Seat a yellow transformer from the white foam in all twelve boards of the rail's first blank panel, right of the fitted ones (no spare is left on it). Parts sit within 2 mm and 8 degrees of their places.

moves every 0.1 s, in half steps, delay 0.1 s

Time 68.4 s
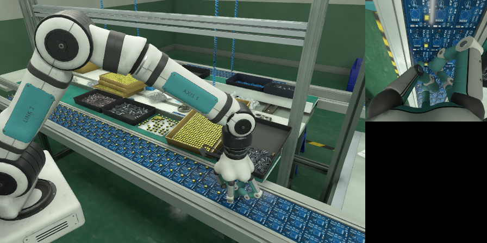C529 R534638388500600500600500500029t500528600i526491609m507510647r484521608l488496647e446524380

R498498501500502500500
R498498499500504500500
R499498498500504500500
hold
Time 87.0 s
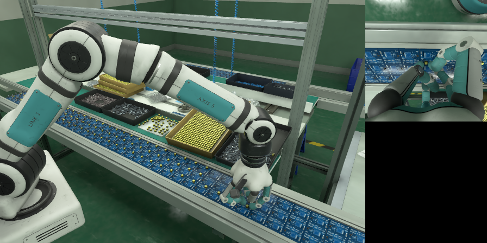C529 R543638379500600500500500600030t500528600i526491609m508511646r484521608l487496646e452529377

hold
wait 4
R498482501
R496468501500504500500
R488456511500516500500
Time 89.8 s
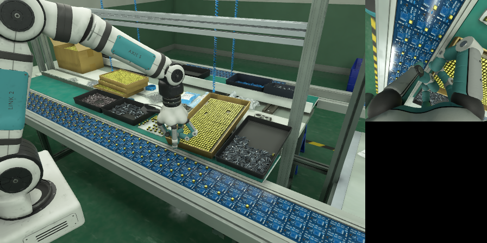C529 R491625441501600499593499536030t500528600i526491609m508511647r484521608l486496647e417512390

R462496574500536500500
R468496577500534500500
R478496580502534501500
R488498582502534501500
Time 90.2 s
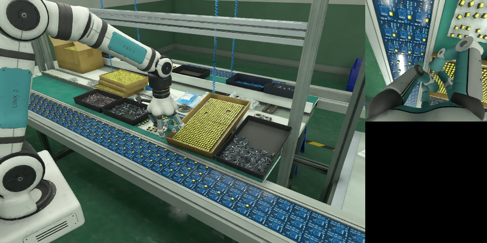C529 R482624457501600499599499511030t500528600i526491609m508511647r484521608l486496647e417513395

R499498581502534499500
R507498581502534499500
R513498581502534499500
R517502580501534502500
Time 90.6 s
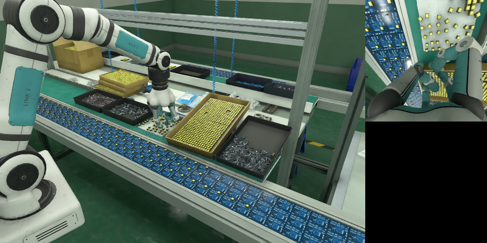C529 R481624475501600499599499485030t500528600i526491609m508511647r484521608l486496647e421517405

R519506580502534499500
R518512568502534499500
R512518553502534499500
R508524529502528499500
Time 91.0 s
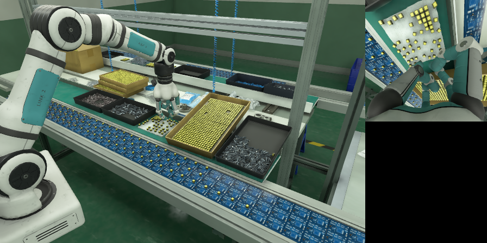C529 R484626492500600499592500461030t500528600i526491609m508511647r484521608l486496647e427525417

R502526508502520499500
R499514498
hold
R501498498
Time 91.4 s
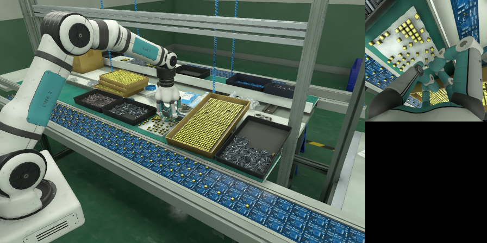C529 R485631496500600499585500447030t500528600i526491609m508511647r484521608l486496647e429528420

hold
hold
hold
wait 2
R501496496
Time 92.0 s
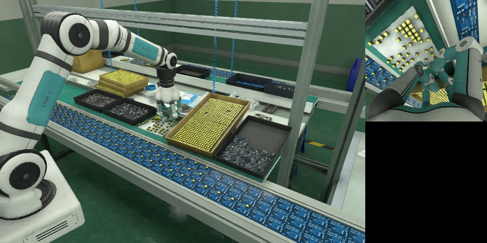C529 R485631496500600500585500447030t500528600i526491609m508511647r484521608l486496647e429528420

hold
hold
hold
hold
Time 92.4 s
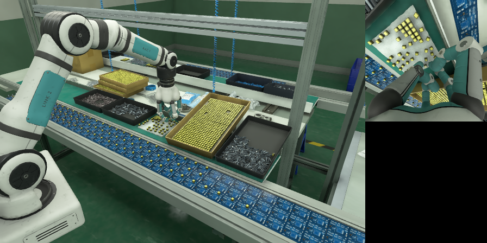C529 R486630495500600500585500447030t500528600i526491609m508511647r484521608l486496647e429528420

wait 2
R499504498500506500500t500499501
R499510498500512500500
R499514498t500499500
R499512498t500500499
R499510498
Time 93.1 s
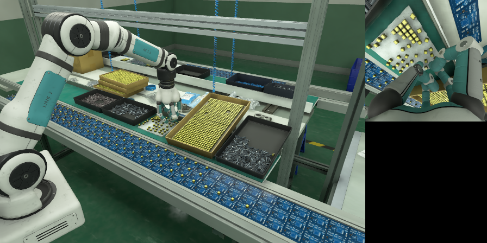C529 R486632496500600500582500443029t500527600i526491609m508511647r484521608l486496647e430529421

R499508498t500501499
Rt500499500
Rt500499500
hold
